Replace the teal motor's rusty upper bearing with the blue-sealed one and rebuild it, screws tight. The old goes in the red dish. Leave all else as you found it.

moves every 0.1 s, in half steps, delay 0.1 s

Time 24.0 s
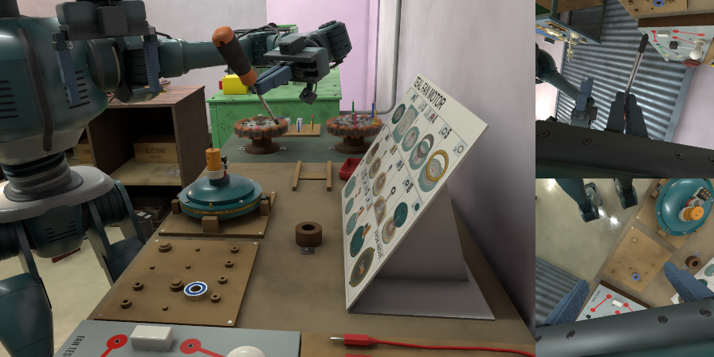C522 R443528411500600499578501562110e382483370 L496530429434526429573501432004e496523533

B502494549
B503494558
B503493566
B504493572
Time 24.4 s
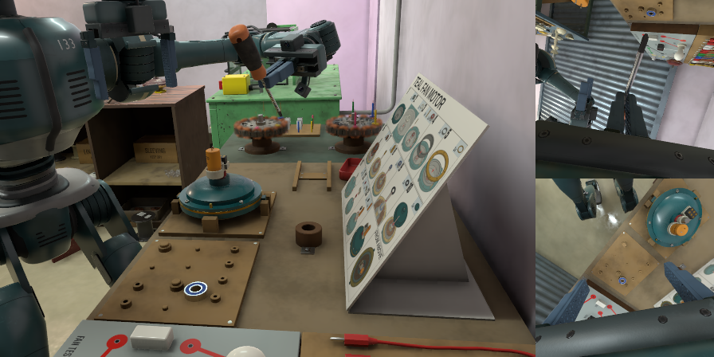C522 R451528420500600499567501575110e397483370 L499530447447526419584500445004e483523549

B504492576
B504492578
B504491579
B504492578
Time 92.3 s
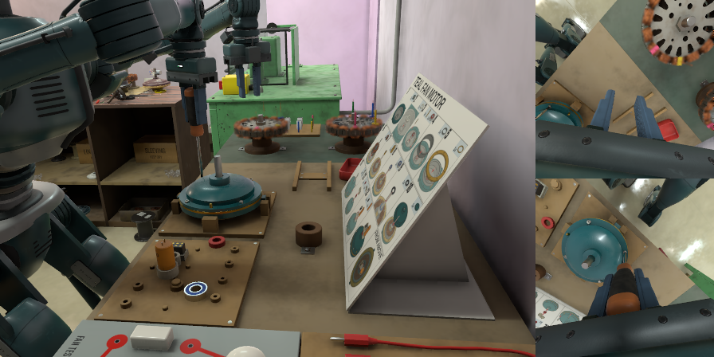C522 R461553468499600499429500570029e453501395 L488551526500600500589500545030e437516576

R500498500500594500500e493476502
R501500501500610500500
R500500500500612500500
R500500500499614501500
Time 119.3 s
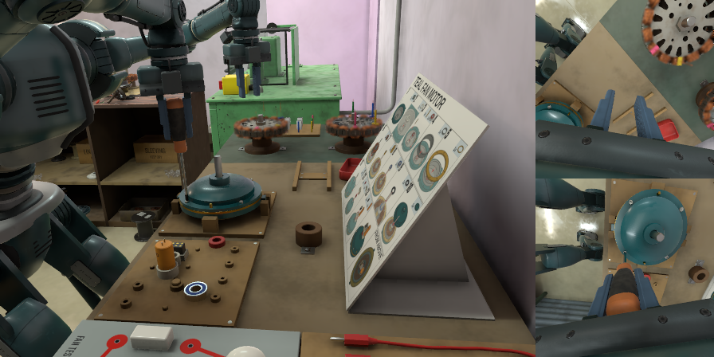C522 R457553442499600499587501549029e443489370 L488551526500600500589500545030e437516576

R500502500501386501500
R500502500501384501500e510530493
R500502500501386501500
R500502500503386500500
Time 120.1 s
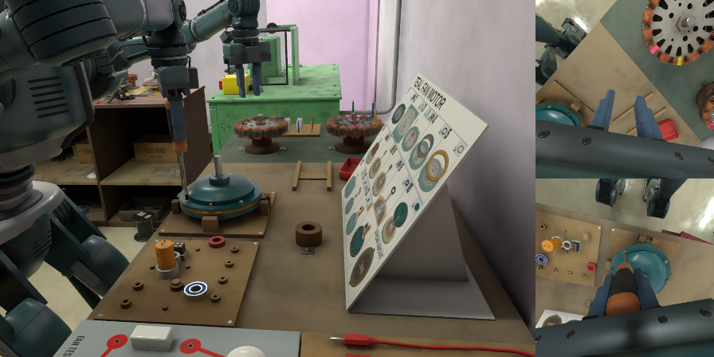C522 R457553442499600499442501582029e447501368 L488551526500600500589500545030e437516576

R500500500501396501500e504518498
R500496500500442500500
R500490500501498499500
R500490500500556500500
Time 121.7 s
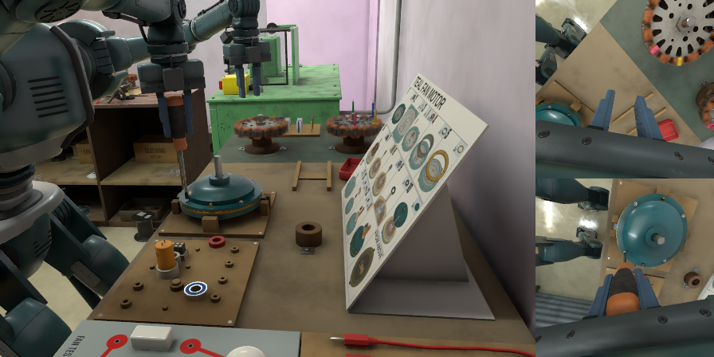C522 R457552442499600500600501508029e442487370 L488551526500600500589500545030e437516576

R500500500499612499500
R500500500500612500500
R500500500500614500500e481464515
R500500500500614500500
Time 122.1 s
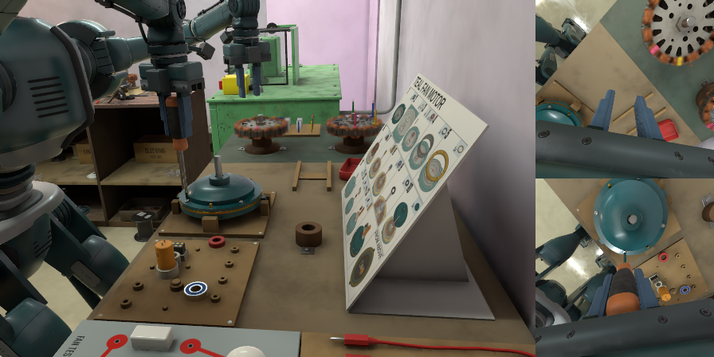C522 R457552442500600499573500432029e438479372 L488551526500600500589500545030e437517576

R499498501499614499500
R500500500500614500500
R500500500500612500500e475460523
R500500500499612499500
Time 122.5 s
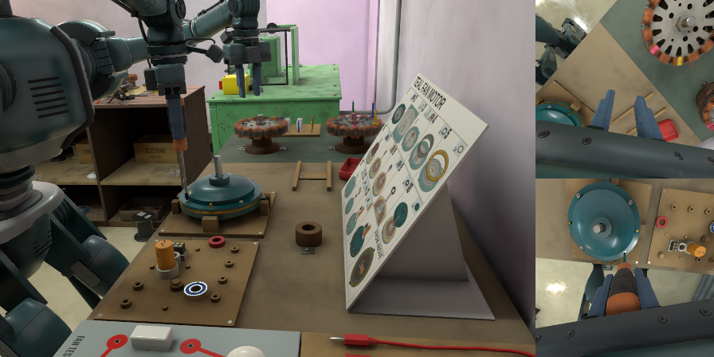C522 R457552442499600499498499400029e433471376 L488551526500600500589500545030e437516576

R500500500499606499500
R500506500500576500500
R499510499500542500500
R500508500500518500500
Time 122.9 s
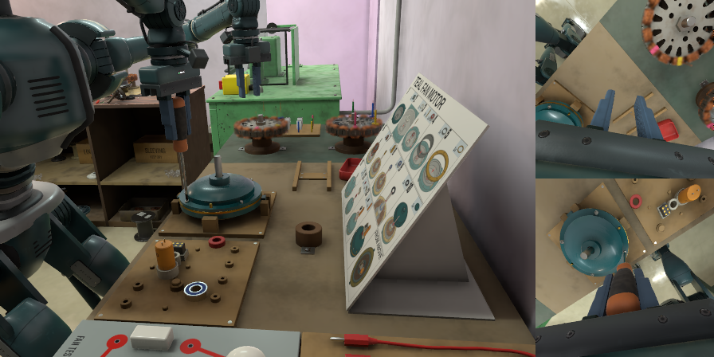C522 R457553442500600499443499418029e430466381 L488551526500600500589500545030e437516576

hold
hold
R500504500500452500500
R500504500500406500500
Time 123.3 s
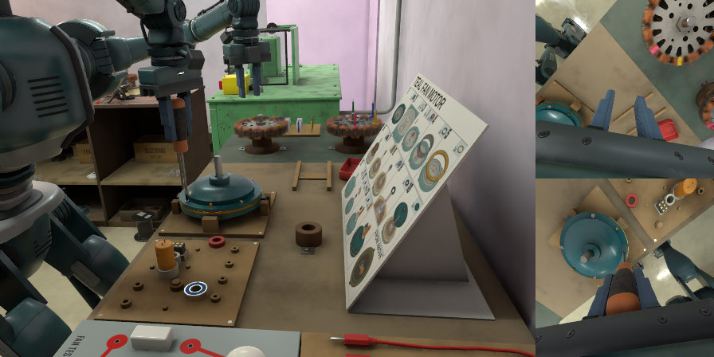C522 R457553442500600498461499408029e430467380 L488551526500600500589500545030e437516576

R500504500501386501500
R501504499501384501500e526538472
R500504500501382501500
R500504500501384501500
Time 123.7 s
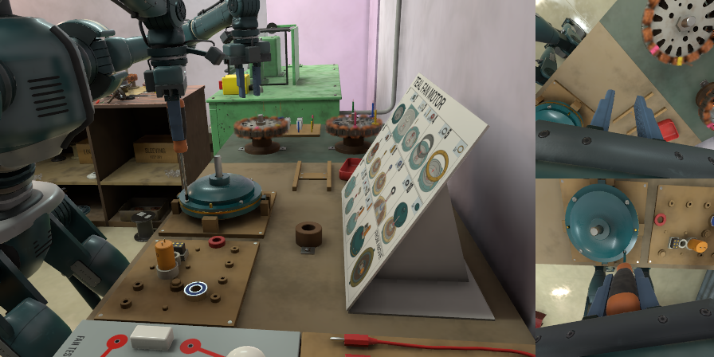C522 R457553442500600499532499405029e436474375 L488551526500600500589500545030e437516576

R500504500501384501500
R501504499501384501500e518538481
R500504500501384501500
R500504500501384501500
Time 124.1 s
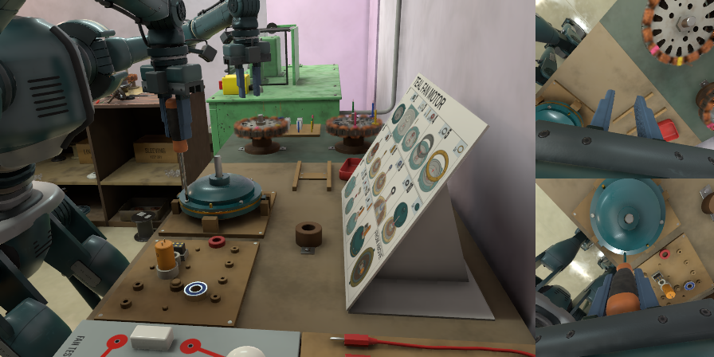C522 R457553442500600499595500470029e440482372 L488551526500600500589500545030e437517576

R500504500501384501500
R501502499501382501500e514534488
R500502500501384501500
R500502500501384501500
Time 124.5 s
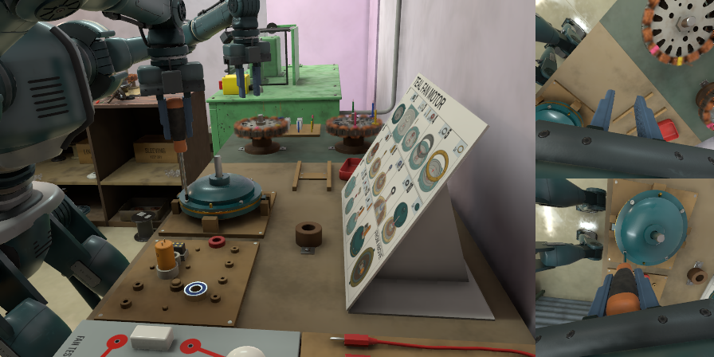C522 R457553442500600499591501542029e443489370 L488551526500600500589500545030e437517576

R500502500501384501500e513532493
R501502499501384501500
R500502500501384501500
R500502500501384501500e510528495
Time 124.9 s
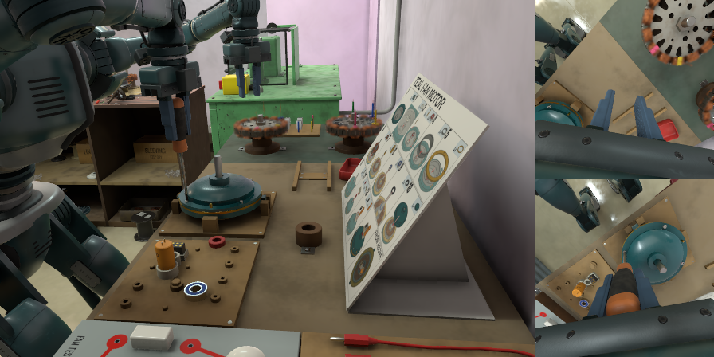C522 R457553442500600499530501595029e445495369 L488551526500600500589500545030e437517576

R500502500501384501500
R500502500501384501500
R500502500501386501500
R500500500501396501500e506520497
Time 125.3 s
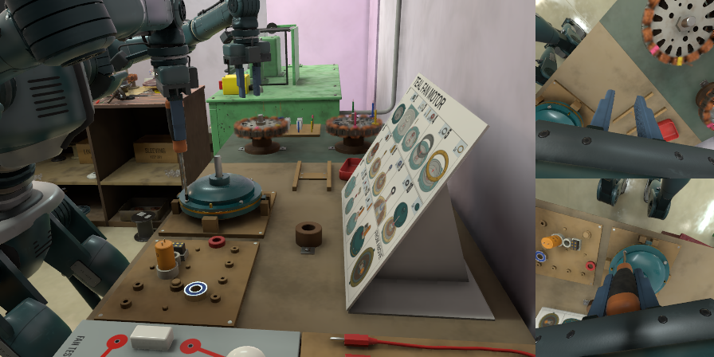C522 R457553442500600499449501586029e447501368 L488551526500600500589500545030e437516576

R500494500501440501500
R500490500500498500500
R500492500500556500500
R500498500500594500500
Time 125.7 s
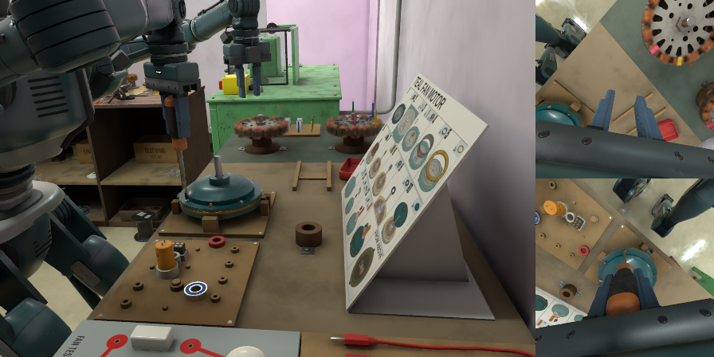C522 R457552442499600499449501586029e447500368 L488551526500600500589500545030e437516576

R500500500500610500500e490474499
R500500500500612500500
R501498501500614500500
R500498500500614500500e490472502
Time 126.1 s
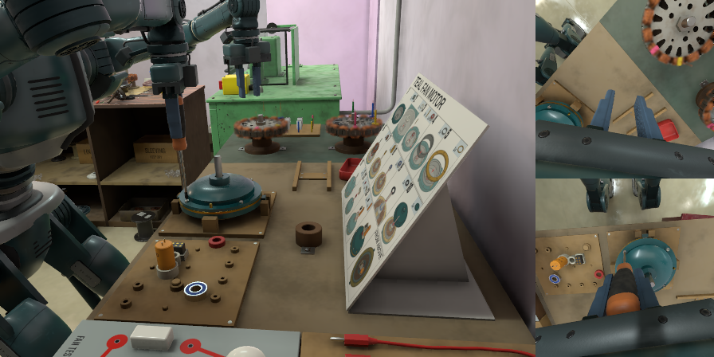C522 R457552442499600499530501595029e445495369 L488551526500600500589500545030e437517576

R500500500500614500500
R500500500500612500500
R500500500500612500500e486468506
R500500500499614499500
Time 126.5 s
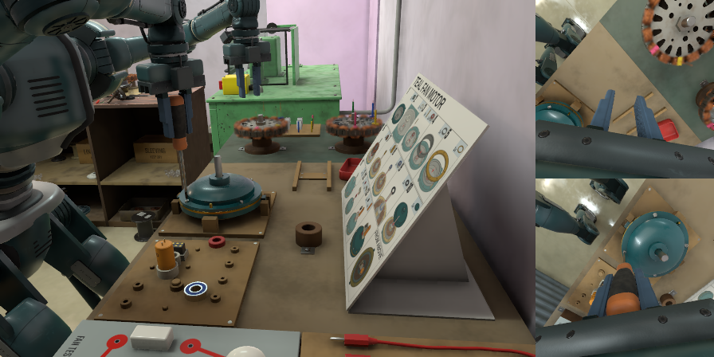C522 R457552442499600500586501552029e443489369 L488551526500600500589500545030e437516576

R500500500499614499500
R500500500500614500500
R500500500500612500500e482464510
R500498500500612500500
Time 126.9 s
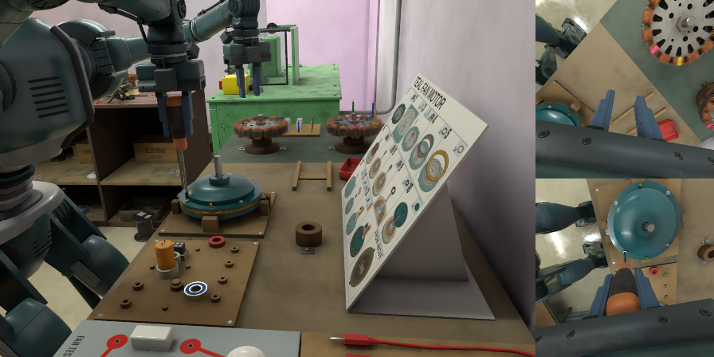C522 R457552442499600499596500471029e440482371 L488551526500600500589500545030e437517576

R500498500499614499500
R500500500499614499500
R500500500500614500500e478462518
R500500500500612500500
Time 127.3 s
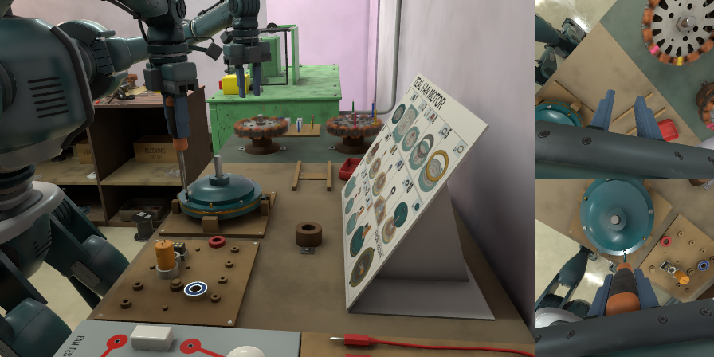C522 R457552442499600499532499405029e436475374 L488551526500600500589500545030e437517576

R500500500499614499500
R499500501499614499500
R499500501500614500500e470460529
R500500500500606500500
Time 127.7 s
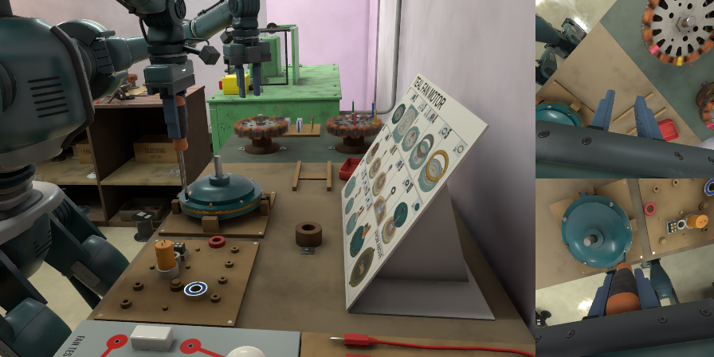C522 R457552442499600499460499408029e430467380 L488551526500600500589500545030e437517576

R500504500499576499500
R500510500499542499500
R499508499500516500500
hold
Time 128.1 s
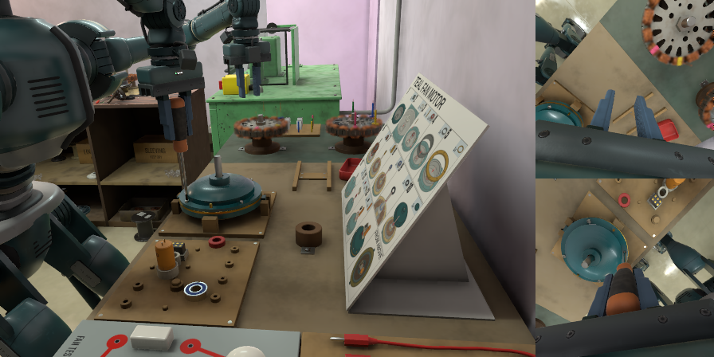C522 R457553442500600499429499430029e427463384 L488551526500600500589500545030e437517576

hold
hold
R500504500500452500500
R500504500501406501500
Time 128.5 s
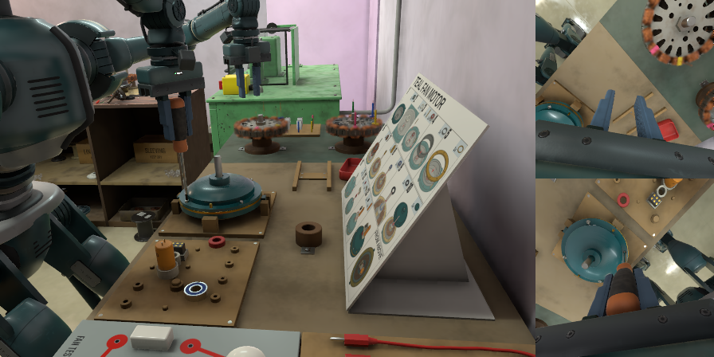C522 R457553442500600499438499422029e428464383 L488551526500600500589500545030e437517576

R501504499501386501500
R501504499501386501500
R500504500501384501500
R500504500500384500500e525538477
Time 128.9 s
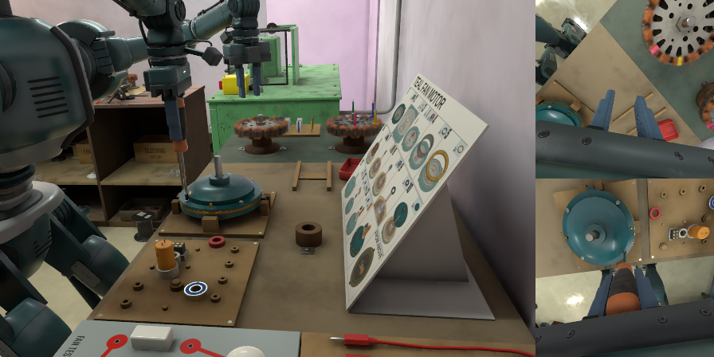C522 R457553442500600499515499401029e435473376 L488551526500600500589500545030e437517576

R500504500500384500500
R501504499501384501500
R501504499501384501500e519538482
R501504499501382501500
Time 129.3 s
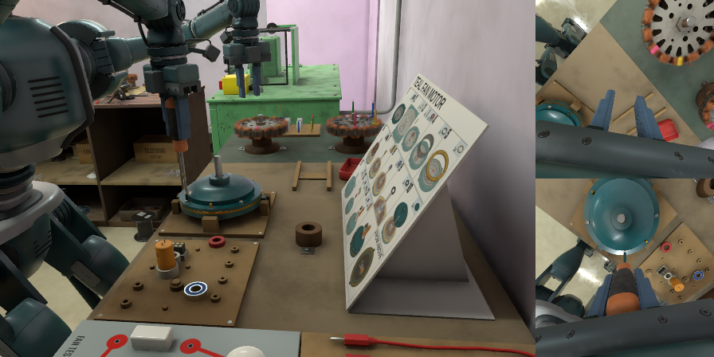C522 R457553442500600499584500445029e439480372 L488551526500600500589500545030e437517576

R500504500500384500500
R500502500500384500500
R501502499501384501500e515532490
R501502499501384501500
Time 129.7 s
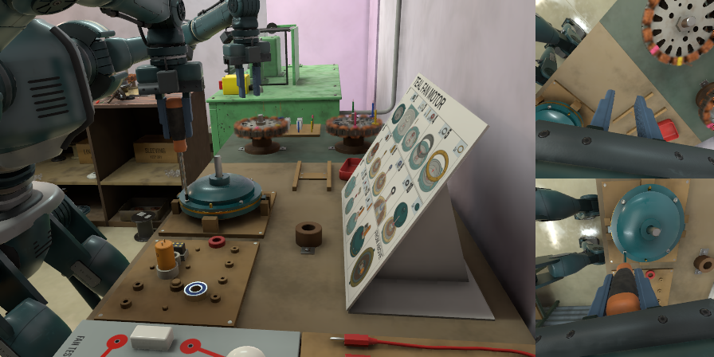C522 R457553442500600499597501525029e442487370 L488551526500600500589500545030e437516576

R501502499501384501500
R500502500500384500500
R500502500500384500500e510528495
R500502500501386501500
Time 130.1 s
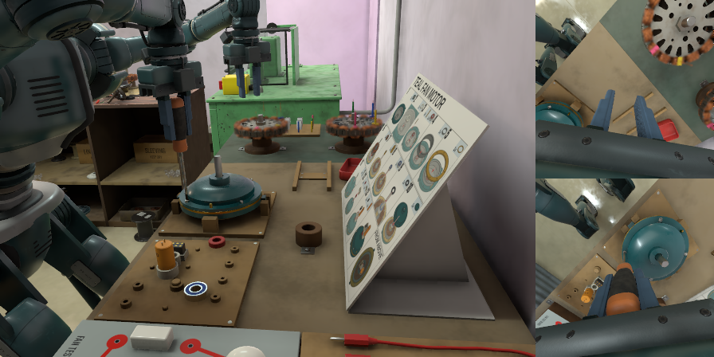C522 R457553442500600499545501589029e445493369 L488551526500600500589500545030e437516576

R501502499501386501500
R501502499501386501500e508528494
R500502500501384501500
R501500501500394500500
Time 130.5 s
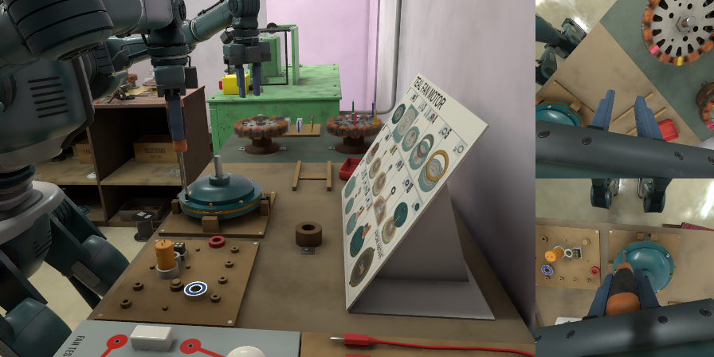C522 R457553442500600499455501589029e447499368 L488551526500600500589500545030e437517576

R500494500500442500500
R500490500500498500500
R500492500501554499500e493482499
R500498500500594500500e492474500
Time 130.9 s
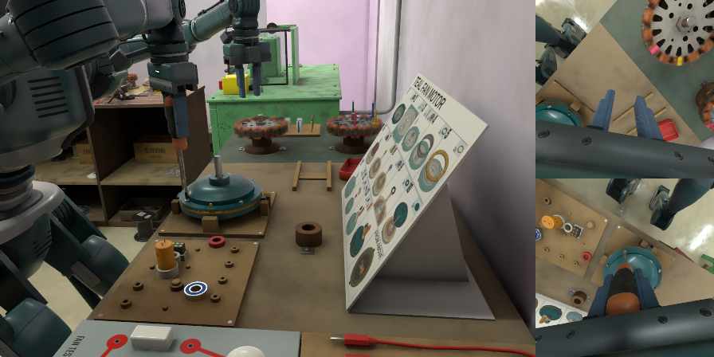C522 R457552442500600499456501590029e447499368 L488551526500600500589500545030e437517576

R500500500500610500500
R500500500500612500500
R500500500500612500500e489472500
R500498500500614500500
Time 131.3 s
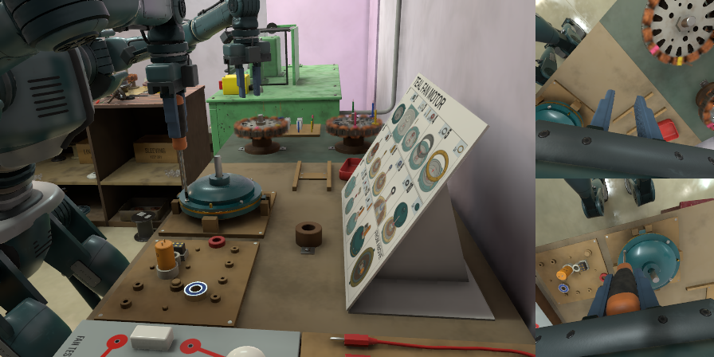C522 R457552442499600499546501589029e445494369 L488551526500600500589500545030e437516576

R500498500501614499500
R500500500501614499500e486468506
R500500500500614500500
R500500500500612500500
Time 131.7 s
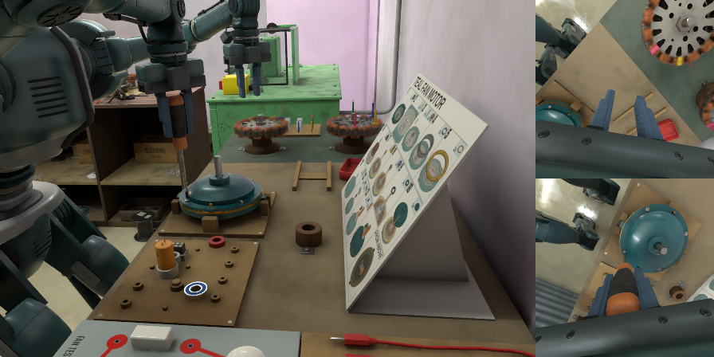C522 R457552442500600499597500526029e442487370 L488551526500600500589500545030e437516576

R500500500500612500500e485468510
R500500500500614500500
R500498500500614500500
R500500500500612500500e481464515
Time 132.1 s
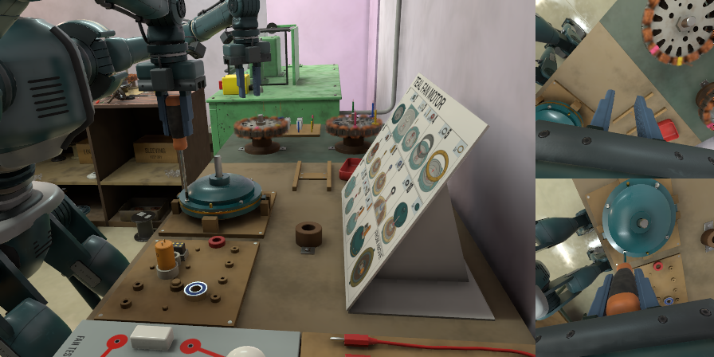C522 R457552442500600499589500454029e439481372 L488551526500600500589500545030e437517576

R500500500500614500500
R500500500499614499500
R500500500499614499500
R499500501500612500500e475460523
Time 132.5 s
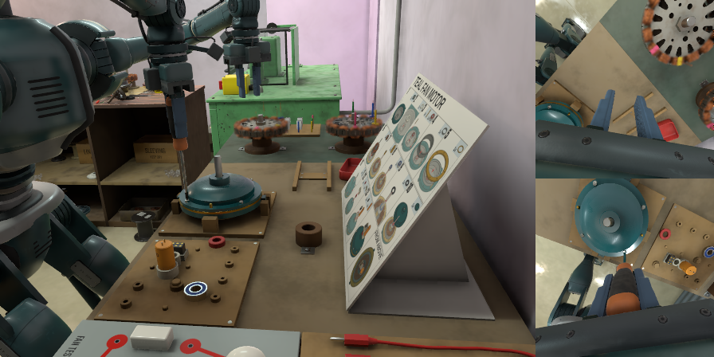C522 R457552442500600499515499401029e434473376 L488551526500600500589500545030e437517576

R500498500500612500500
R500500500500612500500
R500500500500614500500
R500500500499608499500
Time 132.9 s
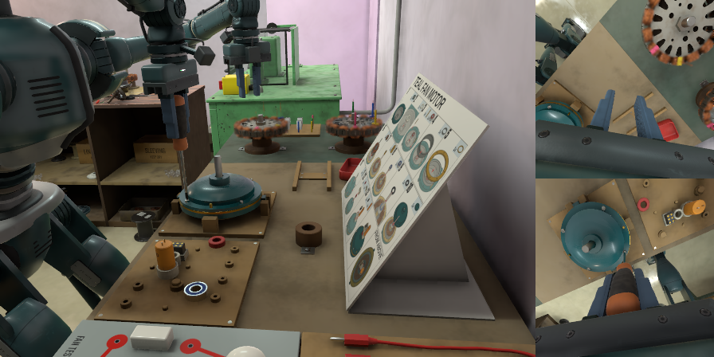C522 R457552442500600499437499422029e429465381 L488551526500600500589500545030e437516576

R500504500499576499500
R500510500500540500500
R500508500500516500500
hold
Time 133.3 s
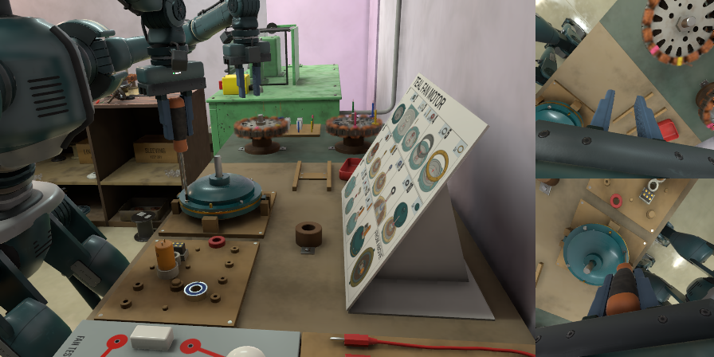C522 R457553442500600499418499443029e426462385 L488551526500600500589500545030e437516576

R499506499500500500500
hold
R500506500500492500500
R500504500500452500500
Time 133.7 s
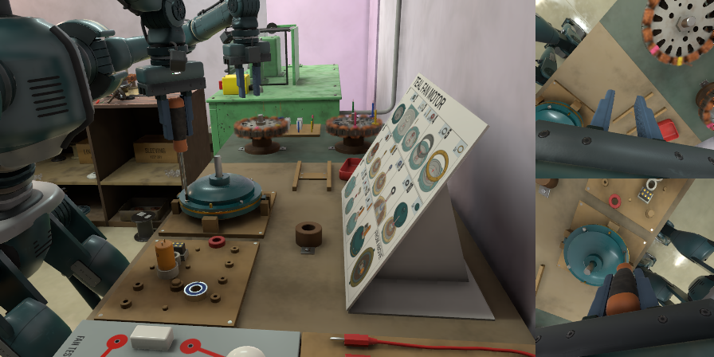C522 R457553442500600499418499442029e426462385 L488551526500600500589500545030e437516576

R500504500501410501500e523526475
R500504500501388501500
R500504500501384501500
R500504500501384501500
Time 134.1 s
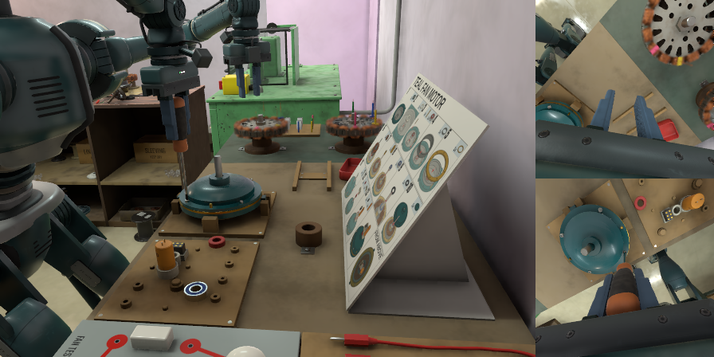C522 R457553442500600499477499403029e431468379 L488551526500600500589500545030e437516576

R500504500501384501500
R500504500501384501500
R500504500501384501500
R501504499501384501500e521538481
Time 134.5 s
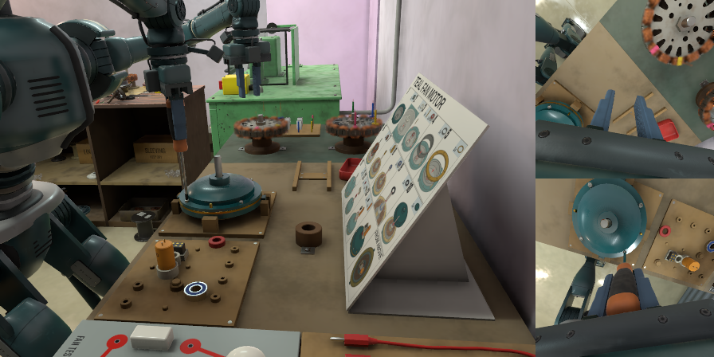C522 R457553442500600499565499424029e437476374 L488551526500600500589500545030e437516576

R501504499501384501500
R500504500501384501500
R500502500501384501500
R500502500501384501500e515534487
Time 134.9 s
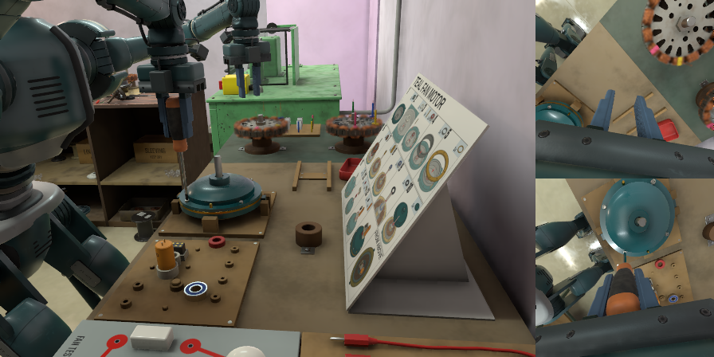C522 R457553442500600499599500487029e441484371 L488551526500600500589500545030e437516576

R500502500501384501500
R500502500501384501500
R500502500501384501500e512532490
R501502499501384501500
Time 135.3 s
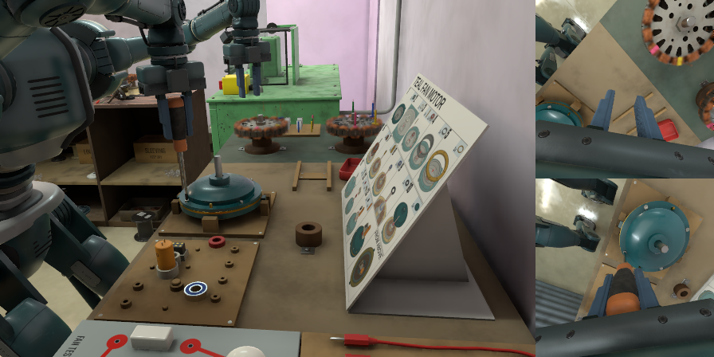C522 R457553442499600499568501573029e444490370 L488551526500600500589500545030e437516576

R500502500501386501500
R500502500501386501500e510528495
R500502500501386501500
R500502500501386501500
